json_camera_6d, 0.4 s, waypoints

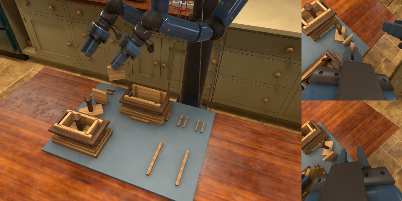R -275 -208 988, -57 80 19, -58 -56 60, 32. L -142 -144 925, -65 65 39, -24 -67 70, 11. Base. Camera 719, 0 -73 -69
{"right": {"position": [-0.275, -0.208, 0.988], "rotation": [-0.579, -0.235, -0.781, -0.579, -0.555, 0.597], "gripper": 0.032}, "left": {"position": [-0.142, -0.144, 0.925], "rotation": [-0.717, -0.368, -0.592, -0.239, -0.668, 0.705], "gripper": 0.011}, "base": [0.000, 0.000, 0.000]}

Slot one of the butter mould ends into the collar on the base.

{"right": {"position": [-0.264, -0.182, 0.975], "rotation": [-0.679, -0.344, -0.648, -0.328, -0.648, 0.687], "gripper": 0.032}, "left": {"position": [-0.062, -0.112, 0.887], "rotation": [-0.571, -0.168, -0.804, -0.633, -0.533, 0.561], "gripper": 0.000}, "base": [0.000, 0.000, 0.000]}
